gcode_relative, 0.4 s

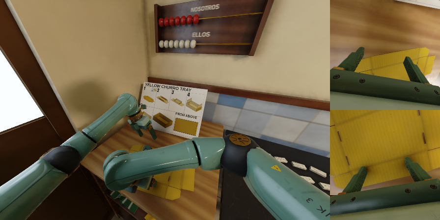R 457 119 778, 36 -9 -93, -23 -97 0, 90. L 655 146 825, 2 -34 -94, -44 -85 30, 93. Base. Camera 226 10 1244, 86 8 -51, 10 -100 0

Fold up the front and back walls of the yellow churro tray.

T1 G91 G1 X-21.2 Y-1.8 Z9.6 A2.5 B9.2 C-4.2 S9.6
T2 G91 G1 X-5.2 Y-52.8 Z-28.9 A14.3 B-2.2 C0.7 S13.2
